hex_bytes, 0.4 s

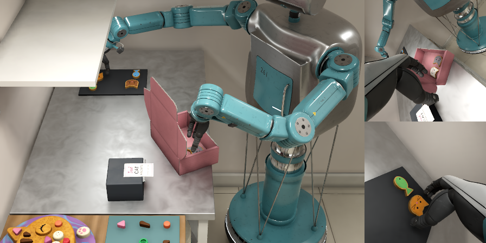R -351 1101 1785, -1 100 5, -99 0 -14, 72, tips 15 3 124, 21 90 125, 4 90 125. L 37 968 1180, -26 96 -13, 1 -13 -99, 62, tips 15 -9 124, 21 -85 125, 4 -85 126. Base. Camera 2015, 0 60 80, 100 0 0

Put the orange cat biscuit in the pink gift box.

8067FF87C8008008005E27FE8508008007BA8007FF7BE800800800800800800800595800800800800800800800800800800800800
